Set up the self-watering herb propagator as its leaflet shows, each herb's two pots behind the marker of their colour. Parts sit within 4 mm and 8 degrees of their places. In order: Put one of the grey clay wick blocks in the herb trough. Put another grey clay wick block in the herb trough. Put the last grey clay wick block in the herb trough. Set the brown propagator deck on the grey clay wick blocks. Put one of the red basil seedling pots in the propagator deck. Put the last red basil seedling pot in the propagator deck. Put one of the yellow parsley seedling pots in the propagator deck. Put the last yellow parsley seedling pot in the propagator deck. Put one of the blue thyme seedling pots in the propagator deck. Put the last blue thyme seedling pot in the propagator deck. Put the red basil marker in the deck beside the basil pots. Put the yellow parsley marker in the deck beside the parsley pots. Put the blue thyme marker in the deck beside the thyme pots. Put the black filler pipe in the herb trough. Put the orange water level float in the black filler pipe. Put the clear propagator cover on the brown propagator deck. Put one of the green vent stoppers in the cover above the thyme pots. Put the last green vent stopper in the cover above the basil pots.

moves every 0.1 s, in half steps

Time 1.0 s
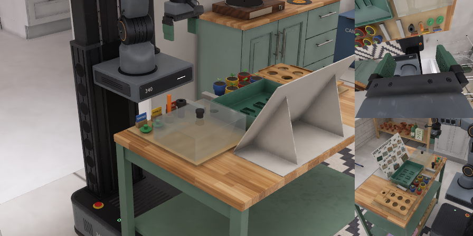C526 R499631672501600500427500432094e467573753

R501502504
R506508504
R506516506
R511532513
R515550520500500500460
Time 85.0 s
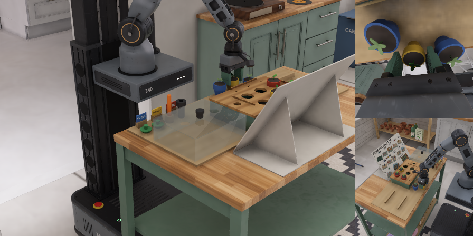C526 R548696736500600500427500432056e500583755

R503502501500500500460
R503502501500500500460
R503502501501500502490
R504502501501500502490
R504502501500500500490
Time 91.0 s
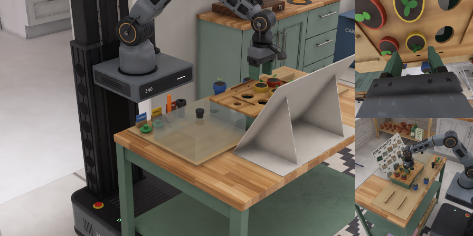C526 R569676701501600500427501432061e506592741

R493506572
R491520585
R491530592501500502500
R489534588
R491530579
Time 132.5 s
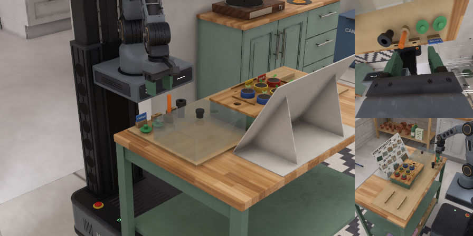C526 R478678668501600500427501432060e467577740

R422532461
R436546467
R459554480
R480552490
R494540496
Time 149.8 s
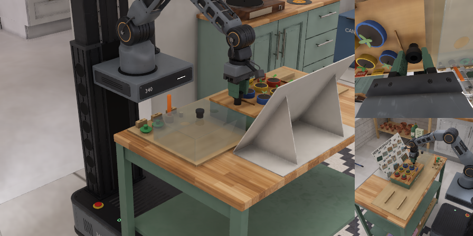C526 R546681667500600500427500432035e498594727

R501538502
R503530501
R503520501
R503512501
hold
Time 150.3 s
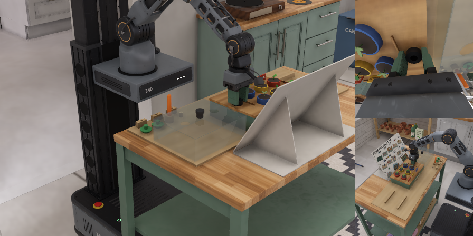C526 R546686667500600500427500432035e499596725

R503504501
hold
hold
R503504501500500500510
R503504501500500500507
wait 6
R503494501
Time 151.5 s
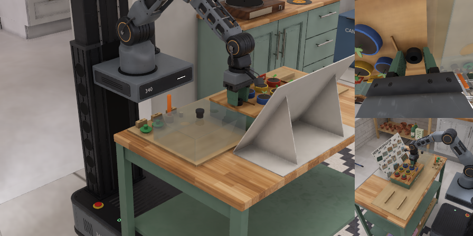C526 R546687667500600500427500432042e499596725

R501482502
R499468503
R492462503
R471464501
R446472503500500500488
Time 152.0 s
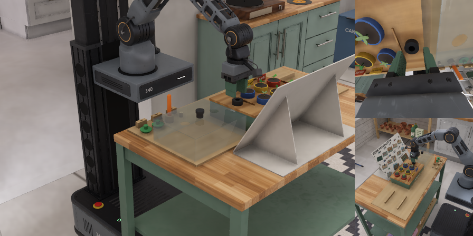C526 R543678668500600500427500432042e496592728

R423482505
R409492505
R403500505501500502500
R399506507
R399508507
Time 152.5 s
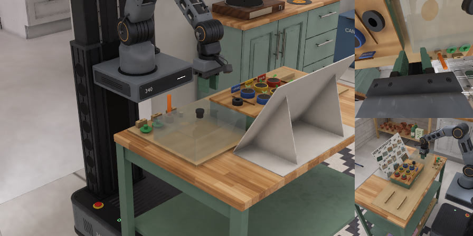C526 R519676669501600500427501432030e482582733

R401508506
R407508506
R418508506
R432508506
R448506503
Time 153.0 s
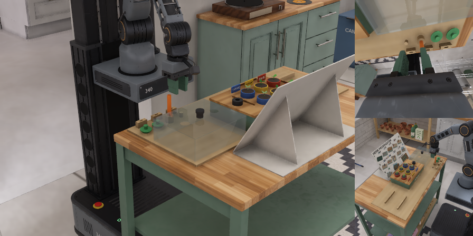C526 R495678670501600500427501432030e472578738

R465504501
R480504503
R492502503
hold
hold
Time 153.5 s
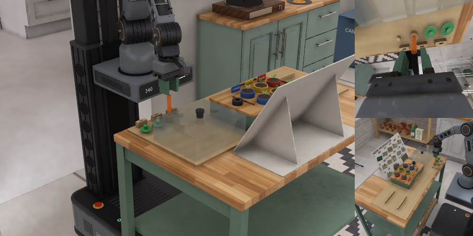C526 R489678670500600500427500432030e470577739

hold
hold
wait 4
R503512501
R503520501
R503528501
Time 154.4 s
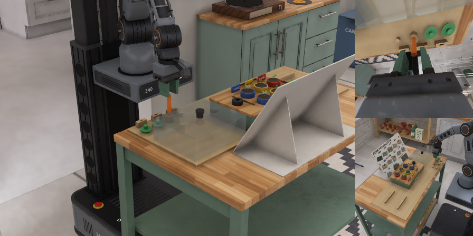C526 R489680670500600500427500432030e471578738

R503532503500500500470
R503528503
R503518501
R503508501
hold
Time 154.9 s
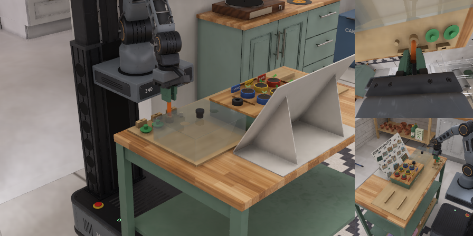C526 R489685670500600500427500432013e472579735

hold
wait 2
R503492503
R503478503
R504454501
R509436501
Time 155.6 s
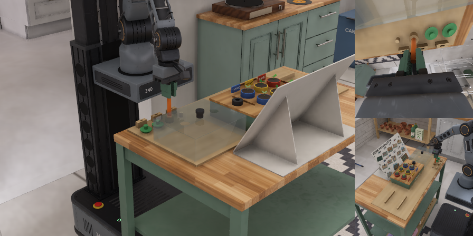C526 R489680670500600500427500432013e471578738

R526430502
R547434501
R574448500
R595462500
R607478498
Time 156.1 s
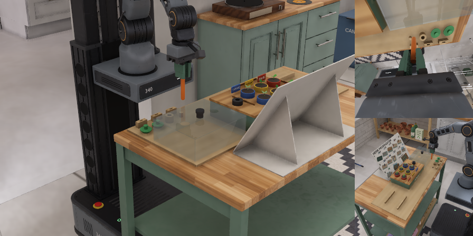C526 R503664670500600500427500432013e473577742

R611488497
R611496497
R611500499
R607502498
R599504499
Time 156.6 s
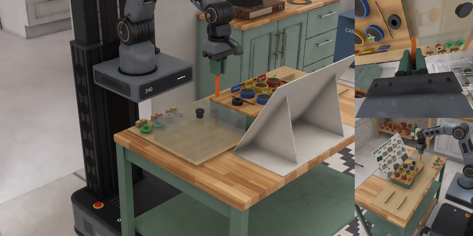C526 R529661669500600500427500432013e486583735

R582506498
R563506498
R540508499
R522510501
R509508501
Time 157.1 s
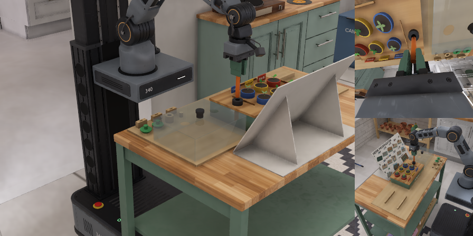C526 R546662668500600500427500432013e494589731

R504504501
hold
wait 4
R501506502
R500510500
R502512499
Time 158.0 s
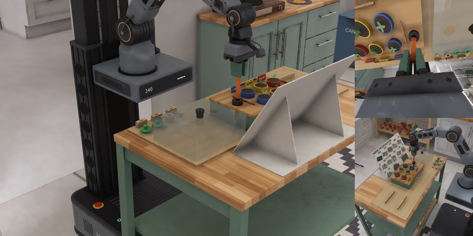C526 R546663668500600500427501432013e494589731

R503512501
R503512501
R503512501
hold
hold
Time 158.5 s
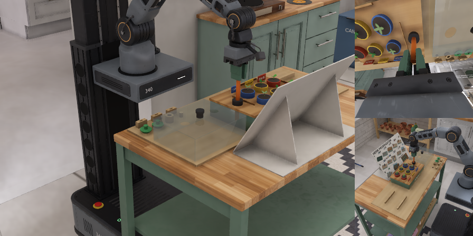C526 R546666668500600500427501432013e495590730

hold
hold
R503506501
R503514501
R503526501
R503538501
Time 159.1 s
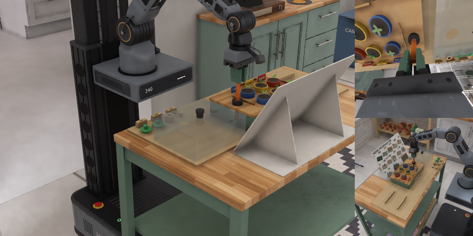C526 R546669668500600500427501432013e495590730

R503548501
R503554501
R501554502
R503546501
R503536501
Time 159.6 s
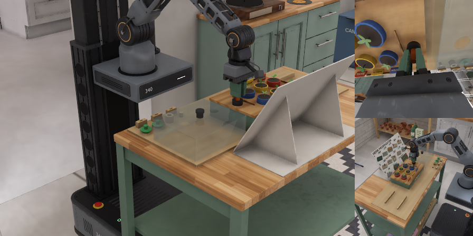C526 R546681668500600500427500432013e498594727

R503526501
R503514501
R503506501
hold
hold
R503506501500500500511
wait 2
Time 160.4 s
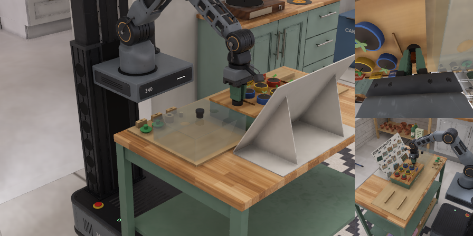C526 R546684668500600500427501432013e499595726

hold
hold
hold
hold
hold
R503492501
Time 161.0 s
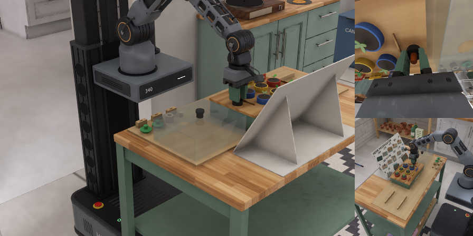C526 R546684668500600500427501432024e499595726

R503480501
R501468502
R498462501
R488466489
R473476475501500502520
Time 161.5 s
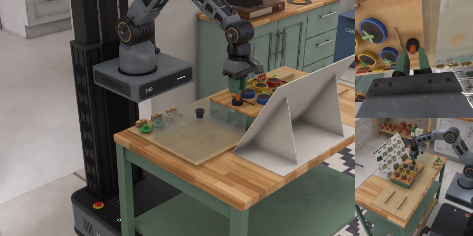C526 R545676667501600500427501432024e496592728

R454488456
R439498443
R429508433
R427512432
R430514435
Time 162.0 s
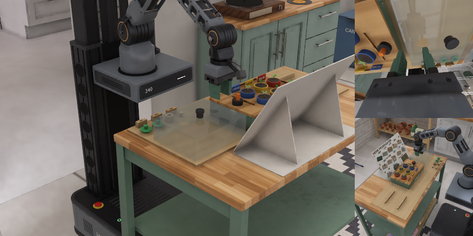C526 R528675651500600501427501432043e490593721

R436512441
R446512453
R458510463
R473508475
R485504486
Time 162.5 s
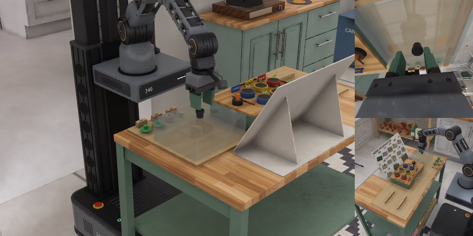C526 R514677639500600501427501432044e485596715

R494502494
hold
hold
hold
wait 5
R501502504
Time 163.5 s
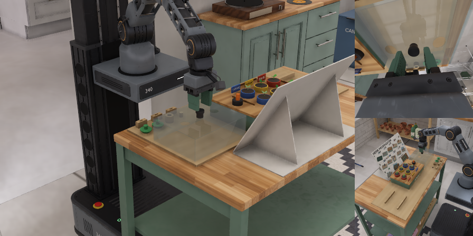C526 R513677638500600500427500432044e485597714

hold
hold
hold
R503502503
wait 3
R501510504
R501518504
R503524501
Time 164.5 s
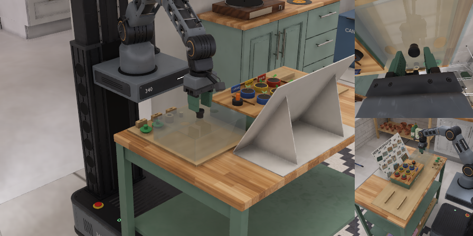C526 R513679638500600500427500432044e485597714

R503524501
R503524501
R501524504500500500460
R501520504500500500460
R501514502500500500460
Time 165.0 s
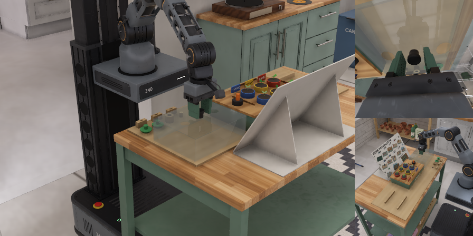C526 R513684638500600500427500432039e485599712

R503508501498500501461
hold
hold
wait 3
R503494503
R501482504
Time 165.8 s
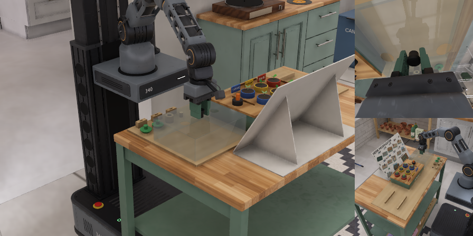C526 R513684638500600500427500432027e485599712

R501458504
R503438503
R509420508
R513414515
R523414524
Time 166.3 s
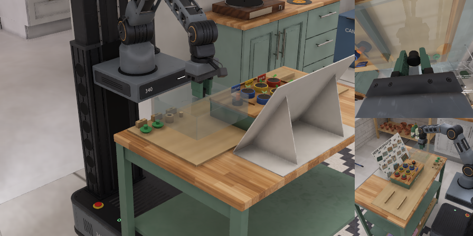C526 R515668640500600500427500432027e484593717

R532424532
R546438542
R555456551
R564476559
R568490564
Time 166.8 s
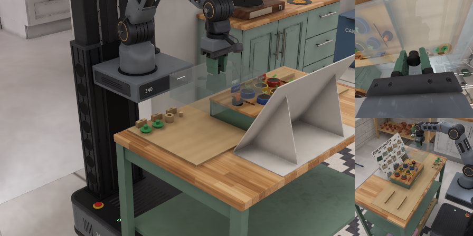C526 R528653652500600500427500432027e486588726

R568496566
R568496566
R570496563
R570498563
R570498565
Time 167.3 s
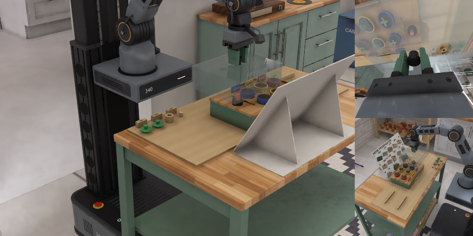C526 R547652669500600500427500432027e492587733

R570496565
R570496565
R570498563
R568504564
R567512560
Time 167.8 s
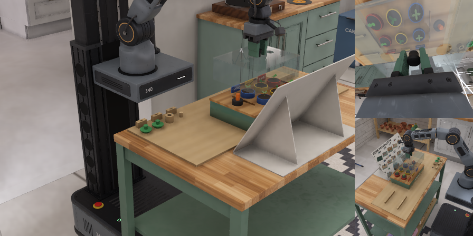C526 R565652686500600500427500432027e500589738

R558530552
R545544540
R527550525
R515546514
R508534506
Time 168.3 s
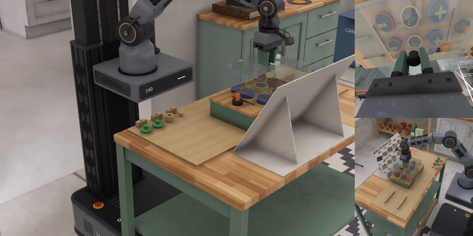C526 R573663694500600500427500432027e507593739

R504520501
R502510499
hold
hold
R503500501
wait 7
R502500499
hold
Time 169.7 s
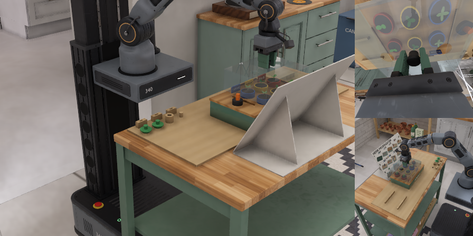C526 R573665693500600500427500432027e507593739

hold
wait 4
R504504501
R504508501
R503512501
R503514501
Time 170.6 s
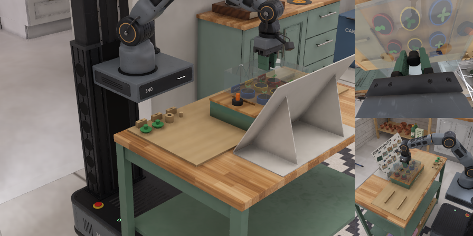C526 R573666693500600500427500432027e508594739

R503512501
R503510501
hold
R502502499
hold
hold
R503504501500500500511
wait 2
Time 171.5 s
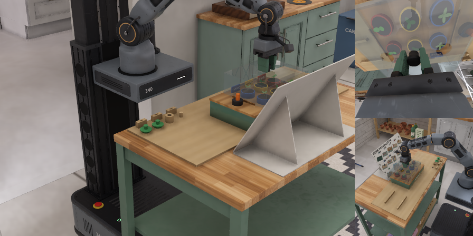C526 R573668693500600500427500432027e508594739

hold
hold
hold
hold
hold
R503492501
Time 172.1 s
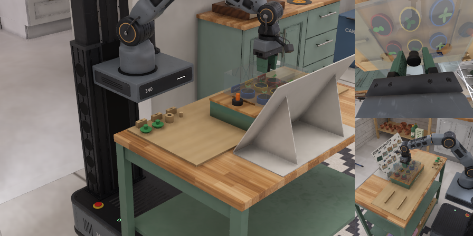C526 R573668693500600500427500432038e508594739

R503478501
R503458501
R498446501
R483452493
R465470484500500500493
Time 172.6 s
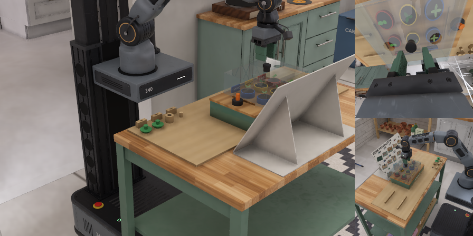C526 R570657692500600500427500432038e505591740

R440492474
R422510467
R409526463
R405536462
R407542462
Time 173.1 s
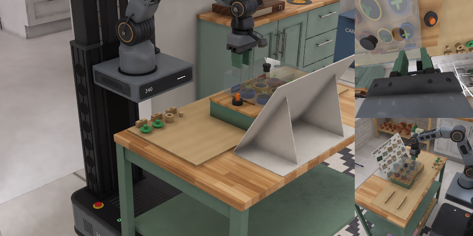C526 R550660684501600500427501432031e492584740

R407544462
R407546462
R409544461
R409544461
R409544461
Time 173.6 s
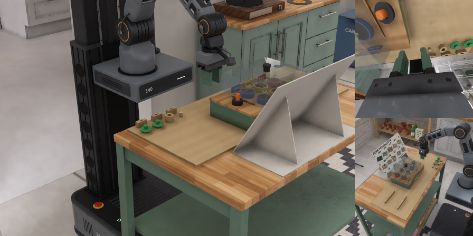C526 R522673672501600500427501432031e483581737

R408546463
R408546463
R407544462
R407544462
R409546463
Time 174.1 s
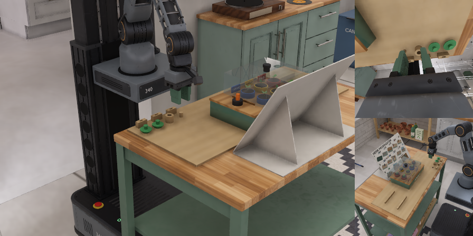C526 R496684662501600500427501432031e476582730

R409546463
R412544464
R416540465
R431534470
R446528478
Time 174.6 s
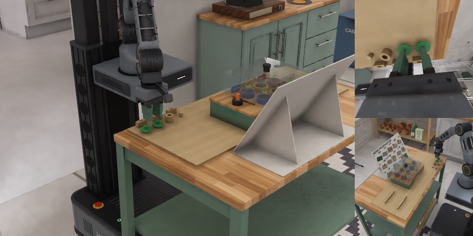C526 R474695653501600500427501432031e468587721

R466518486
R480512492
R492506496
hold
hold
hold
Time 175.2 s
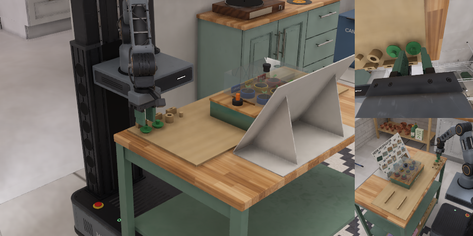C526 R470696651500600500427500432031e466589718

hold
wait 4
R503510501
R503520503
R501524504
R503522501501500502469
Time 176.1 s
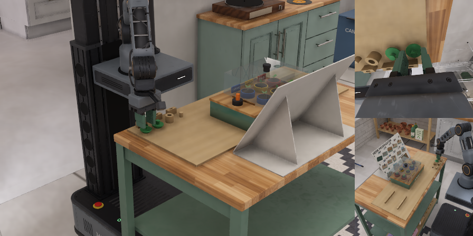C526 R470700651500600500427500432031e466590716

R503518501
R503514501
hold
hold
R503502503
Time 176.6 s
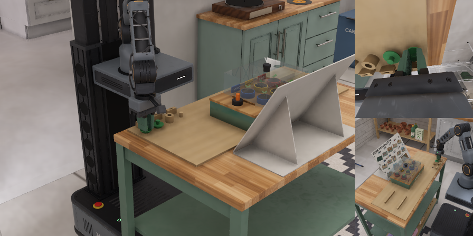C526 R470702651500600500427500432015e467591715

hold
hold
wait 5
R501492504
R504478505
R517456507
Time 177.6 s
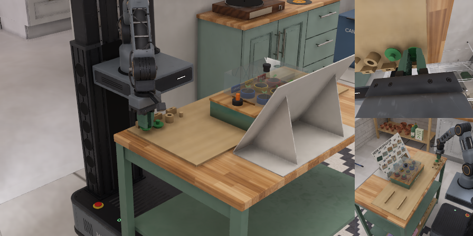C526 R470699652500600500427500432014e467590716

R534442512
R558436521
R579440528
R593448532
R596456535
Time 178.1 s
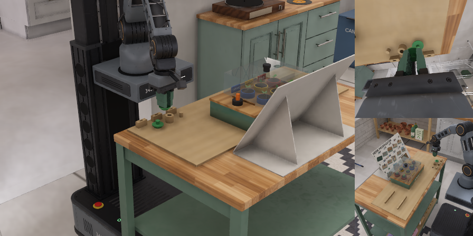C526 R488683658499600500427499432014e472583727

R598460535
R601464536
R603466535
R603468535
R603468535
